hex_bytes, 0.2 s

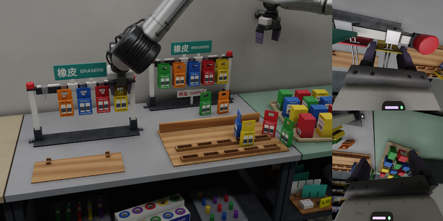R 474 428 1676, -1 100 0, 85 1 53, 94. L -174 525 1291, -8 94 33, 97 0 24, 52. Base. Camera 1583, 0 43 90, 100 0 0

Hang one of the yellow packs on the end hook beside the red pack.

80080080080080080000081B80381C8008008007FF800800800
